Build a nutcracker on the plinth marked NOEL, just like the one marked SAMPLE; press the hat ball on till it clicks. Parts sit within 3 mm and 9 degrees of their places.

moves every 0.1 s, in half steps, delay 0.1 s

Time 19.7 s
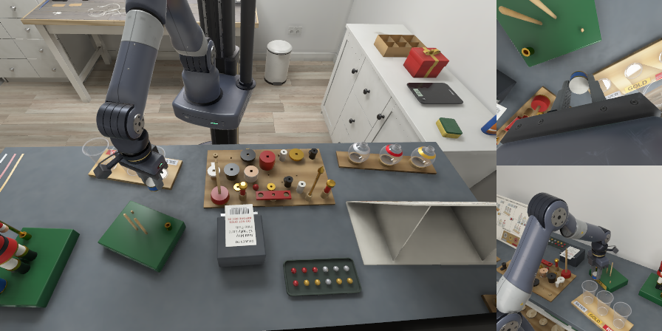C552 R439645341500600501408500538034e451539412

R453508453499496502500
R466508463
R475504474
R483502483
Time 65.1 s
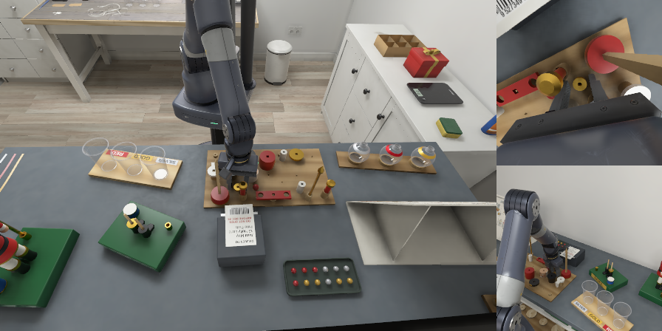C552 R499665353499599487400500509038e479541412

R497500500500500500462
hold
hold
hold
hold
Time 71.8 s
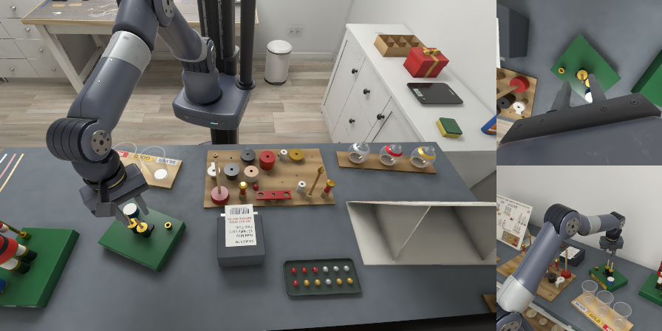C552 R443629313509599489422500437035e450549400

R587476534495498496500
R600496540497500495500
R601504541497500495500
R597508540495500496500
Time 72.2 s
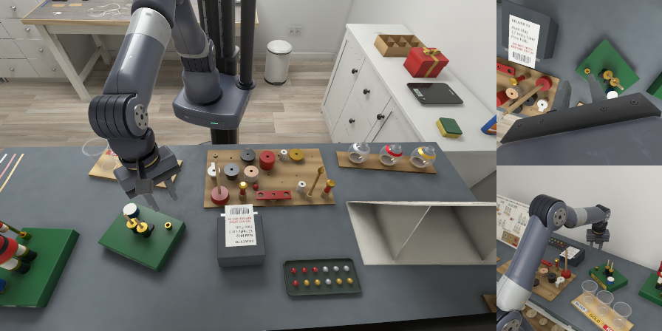C552 R461626319512598487423501436035e456542407

R600510540495500496500
R598510538495500496500
R598512538495498496500
R598514538497498495500
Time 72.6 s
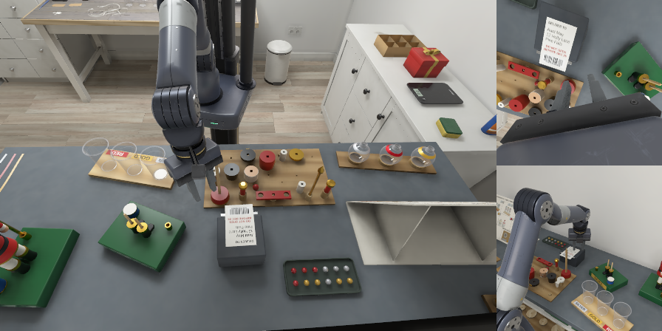C552 R483629327514598483423500437035e464537414

R596512539497500495500
R598514538495500496500
R600514540495500496500
R597516540497500495500
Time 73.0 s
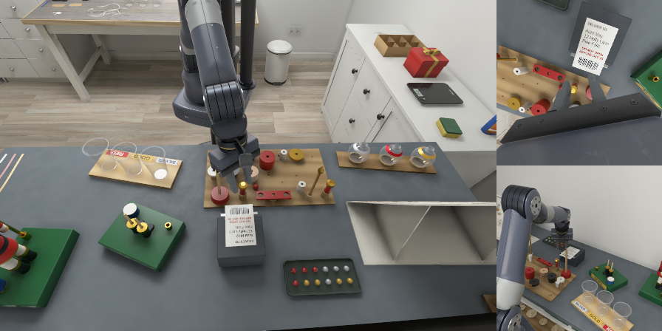C552 R505632336516597481423500436035e472536418

R596516539497498495500
R595516536495498496500
R594518537495500496500
R594520537495500496500
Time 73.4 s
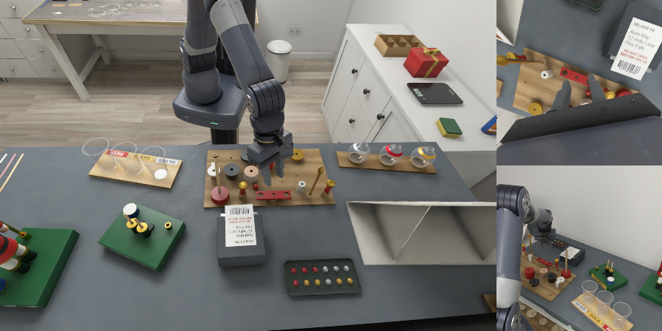C552 R526636344519596478423500436035e480536421

R591522538497500495500
R579524533497500495500
R563524524
R540530515497498497500
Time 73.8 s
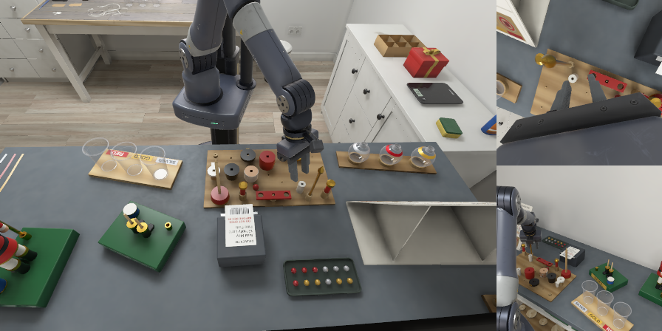C552 R545642351521595475423500436035e489538422

R516532509
R502526504
R499518502
R499512502
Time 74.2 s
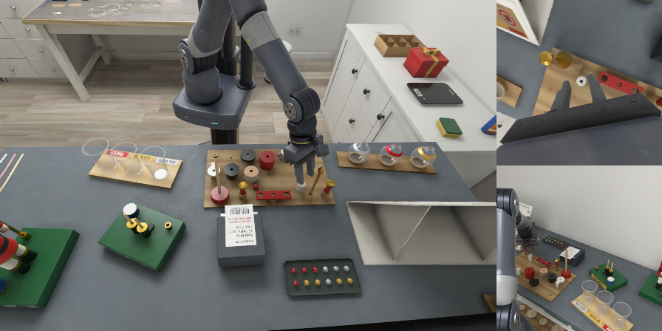C552 R549648352522594474423500436035e494541420

R499506502
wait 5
R497498500
hold
R497498500
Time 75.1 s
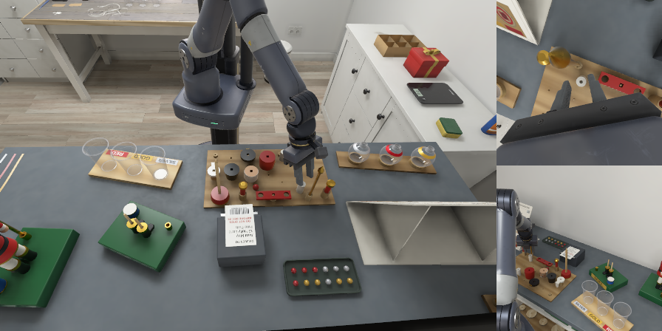C552 R549650352522594474423500436035e494542419

hold
hold
R499510502
R499522502
R499534502
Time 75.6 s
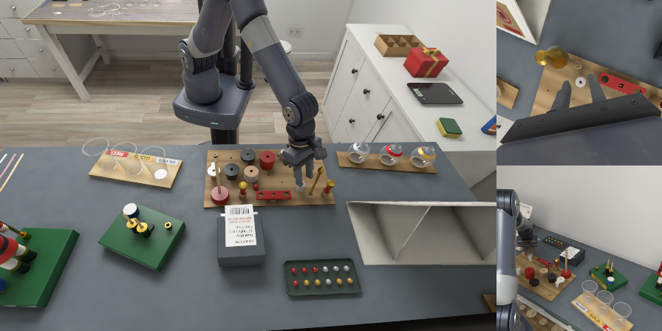C552 R549651352522594474423500436035e494542419

R497540500
R497532500
R499518502
R497508503
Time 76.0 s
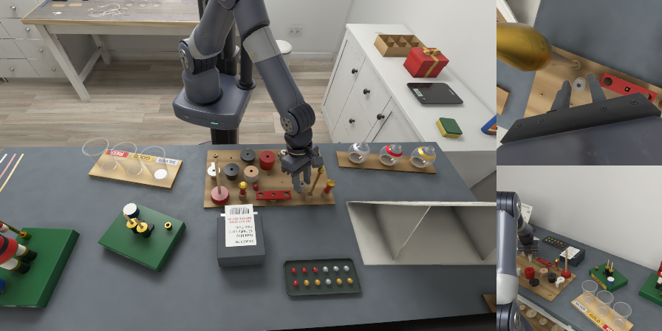C552 R549659352522594474423500436035e497546416

hold
R499498502
hold
R499498502500500500465
hold
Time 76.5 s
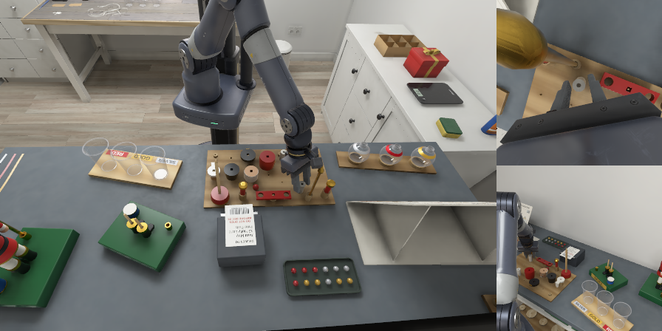C552 R549659352522594474423500436035e497546416

hold
hold
R499496502
R499486502
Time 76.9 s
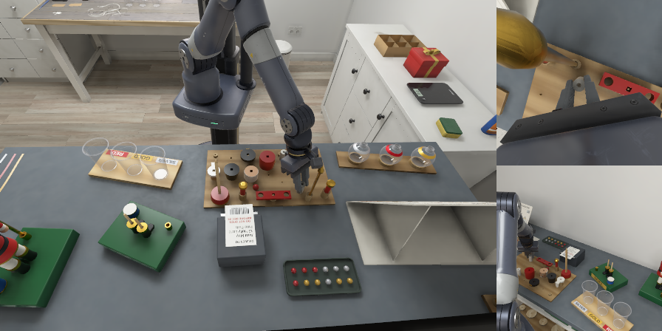C552 R549659352522594474423500436022e497546416

R499470502
R497446500
R491428498
R463430487
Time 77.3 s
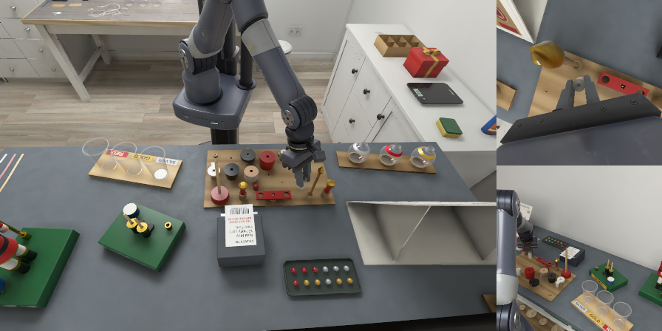C552 R548649352522594474423500436022e493541420

R430446475
R412462468
R405470467
R403474466
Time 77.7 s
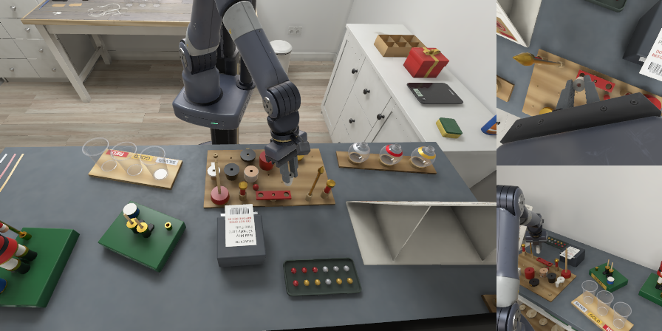C552 R534640346522594474424501436022e485537421

R403476466
R403480466
R403480466
R401480466500502500500
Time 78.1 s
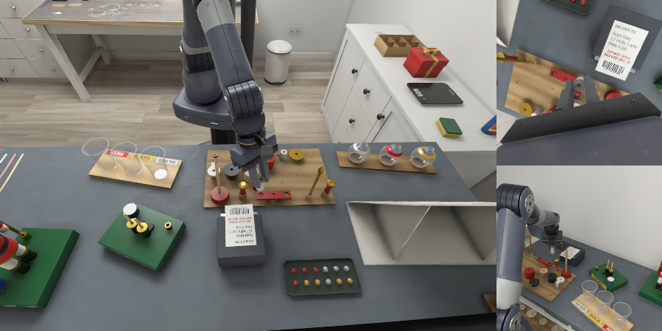C552 R512635339523594474424501435022e475535421

R401480466
R402480464
R403482466
R402484467
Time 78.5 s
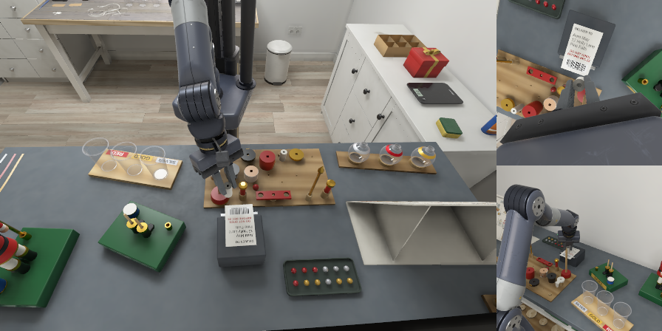C552 R491631330523594474423501436022e467534419

R402484467
R403484466500502503500
R403484466
R403484466
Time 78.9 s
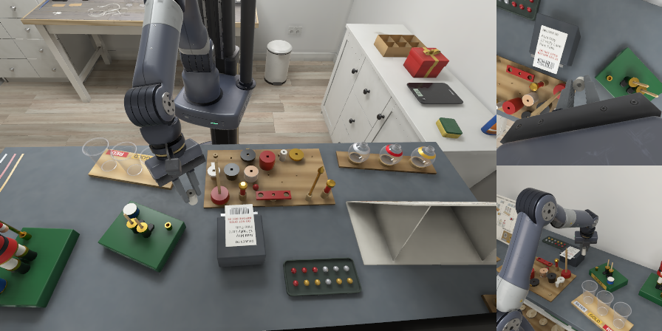C552 R467627322522594474423501436022e457537414

R406484468
R417486472
R431488476
R447490482
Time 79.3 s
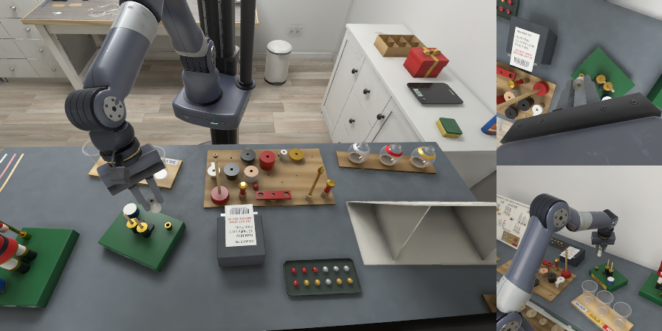C552 R451625316522594474423501436022e451540410

R461492488
R472494492
R481496495
R488498498
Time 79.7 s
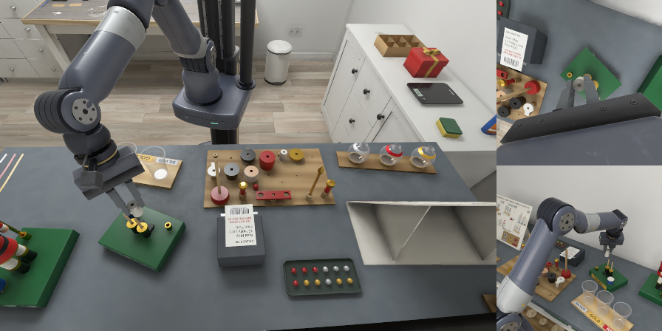C552 R443623313522594474423500436022e447543407

R494498500
hold
R499498502
hold
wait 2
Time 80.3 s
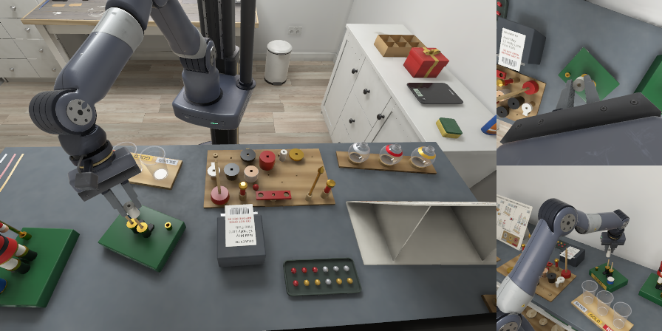C552 R442623312522594474423500436022e446543407

hold
R502498504
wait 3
R493506502
R487514500
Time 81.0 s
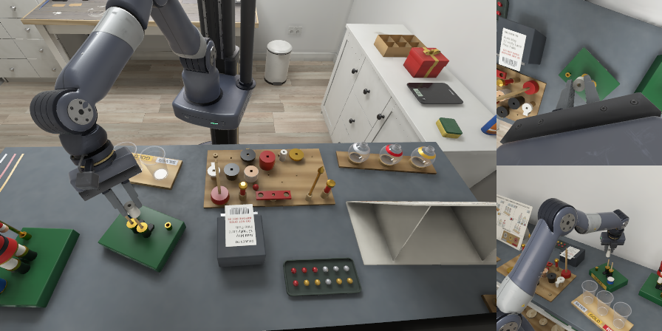C552 R442623312522594474423500436022e446543407

R490520499
R496520499
R499520502
R497522503
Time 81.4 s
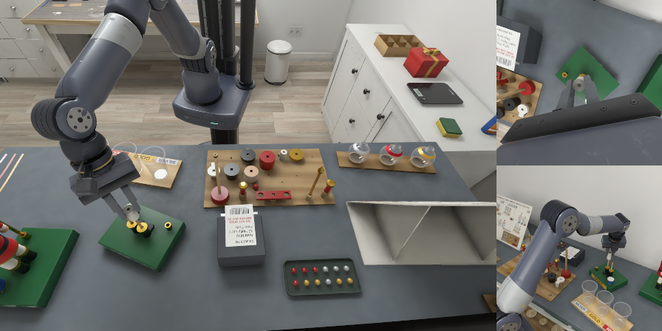C552 R440627312522594474423500436022e445545405

R499532502
R500542503
R500544503
R500540503
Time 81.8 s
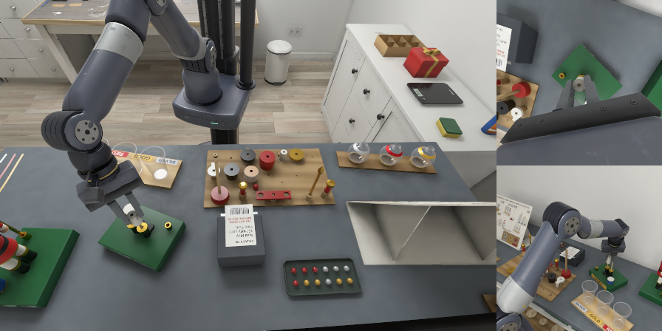C552 R440635312522594474423500436022e445547403

R500530503
R500516503
R500506503
hold
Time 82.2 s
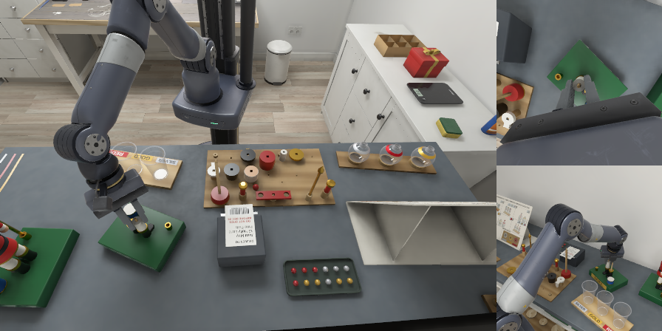C552 R440642312522594474423500436022e444549401

hold
R500502503500500500513
hold
hold
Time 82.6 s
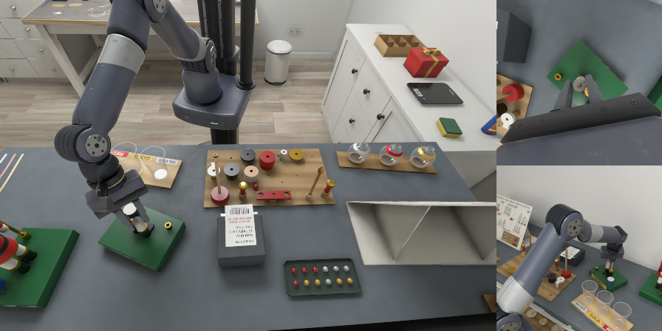C552 R440642312522594474423500436035e444549401

hold
R499490502
R499476502
R505456507
